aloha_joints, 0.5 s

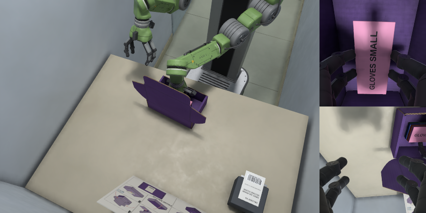R joints 2 -17 90 58 56 -142 -36, 550 -210 229, 36 0 -93, 0 100 0, 84, tips 18 -49 147, 18 51 147, -18 50 147, -18 -51 147. L joints -22 20 50 31 44 -125 -114, 577 -7 54, 0 0 -100, 100 -1 0, 53, tips 19 35 147, 18 -34 146, -18 -34 147, -18 34 147. Torso joints 681. Base. Camera 1069 280 1080, -36 -29 -88, -52 85 -7
[-0.389, 0.345, 0.877, 0.535, 0.767, -2.181, -1.994, 0.42, 0.019, 0.035, 0.147, 0.018, -0.034, 0.146, -0.018, -0.034, 0.147, -0.018, 0.034, 0.147, 0.034, -0.290, 1.563, 1.015, 0.982, -2.475, -0.629, 0.66, 0.018, -0.049, 0.147, 0.018, 0.051, 0.147, -0.018, 0.050, 0.147, -0.018, -0.051, 0.147, 0.681, 0.000, 0.000, 0.000]

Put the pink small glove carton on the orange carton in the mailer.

[-0.389, 0.345, 0.876, 0.534, 0.767, -2.181, -1.994, 0.51, 0.019, 0.042, 0.147, 0.018, -0.041, 0.147, -0.018, -0.041, 0.147, -0.018, 0.042, 0.147, 0.034, -0.290, 1.564, 1.015, 0.983, -2.475, -0.629, 0.40, 0.018, -0.036, 0.147, 0.018, 0.028, 0.147, -0.018, 0.027, 0.147, -0.018, -0.028, 0.147, 0.681, 0.000, 0.000, 0.000]
